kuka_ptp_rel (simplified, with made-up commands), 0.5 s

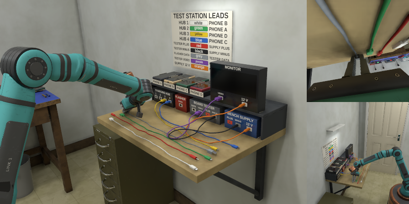R joints -10 21 96 57 63 -104, 825 310 16, 4 77 -64, -100 5 0, 13. Camera 67 -878 535, 59 74 -33, 77 -64 -7

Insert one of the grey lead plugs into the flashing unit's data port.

PTP_REL {A1 -0.33, A2 -3.60, A3 1.28, A4 0.32, A5 -5.55, A6 7.27}
GRIP(0.0)
